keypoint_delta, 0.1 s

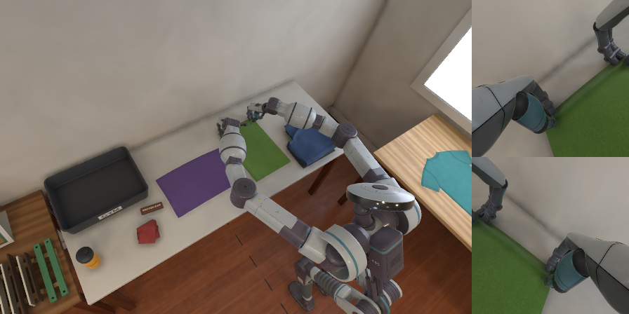R 238 1523 1300, -2 100 3, -67 -3 75, 4, tips 21 43 153, 30 70 155, 5 67 155. L 48 1522 1173, -2 100 2, 43 3 -90, 4, tips 21 -45 154, 30 -69 156, 6 -69 155. Base. Camera 1546, 7 84 54, 100 -8 0

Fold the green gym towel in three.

R502504499497501504503501497t500505500i500494500m500494500 L500504497498500504501500496t501492499i500507499m500506500 B500500500
